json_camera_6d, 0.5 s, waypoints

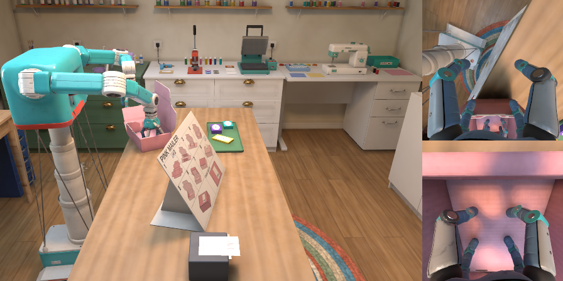R -295 -2 1754, 0 90 44, -96 -12 25, 66, tips 0 -41 123, 39 0 122, 0 39 122, -48 0 122. L -442 -199 1941, 0 90 43, 28 -41 87, 98, tips 0 56 123, 56 0 123, 0 -56 123, -55 0 123. Base. Camera 773, 1 -90 -43
{"right": {"position": [-0.295, -0.002, 1.754], "rotation": [-0.282, 0.419, -0.863, -0.960, -0.125, 0.252], "gripper": 0.066, "thumb": [0.000, -0.041, 0.123], "index": [0.039, 0.000, 0.122], "middle": [0.000, 0.039, 0.122], "ring": [-0.048, 0.000, 0.122]}, "left": {"position": [-0.442, -0.199, 1.941], "rotation": [-0.959, -0.117, 0.258, 0.283, -0.412, 0.866], "gripper": 0.098, "thumb": [0.000, 0.056, 0.123], "index": [0.056, 0.000, 0.123], "middle": [0.000, -0.056, 0.123], "ring": [-0.055, 0.000, 0.123]}, "base": [0.000, 0.000, 0.000]}

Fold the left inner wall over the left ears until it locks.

{"right": {"position": [-0.298, 0.013, 1.756], "rotation": [-0.281, 0.404, -0.870, -0.959, -0.140, 0.245], "gripper": 0.076, "thumb": [0.000, -0.046, 0.123], "index": [0.045, 0.000, 0.123], "middle": [0.000, 0.044, 0.123], "ring": [-0.045, 0.000, 0.123]}, "left": {"position": [-0.413, -0.194, 1.886], "rotation": [-0.959, -0.129, 0.254, 0.284, -0.413, 0.865], "gripper": 0.099, "thumb": [0.000, 0.057, 0.123], "index": [0.057, 0.000, 0.123], "middle": [0.000, -0.056, 0.123], "ring": [-0.056, 0.000, 0.124]}, "base": [0.000, 0.000, 0.000]}
